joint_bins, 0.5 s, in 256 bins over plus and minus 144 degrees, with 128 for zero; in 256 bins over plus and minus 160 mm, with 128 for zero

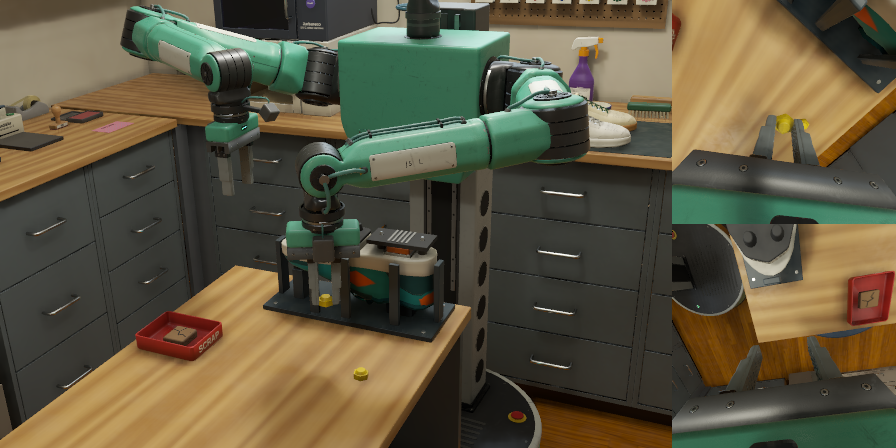R joints 116 40 -106 109 -71 85 -29, 534 -164 1073, 0 1 -100, 100 9 0, 58. L joints 96 23 -99 77 96 -85 83, 688 107 970, 1 0 -100, -50 86 -1, 21. Torso joints 613. Base. Camera 1653 692 1547, -80 -47 -37, -49 87 -4

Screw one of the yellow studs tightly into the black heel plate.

128 128 128 128 128 128 128 134 135 134 129 143 133 124 155 0 127 128 128 128
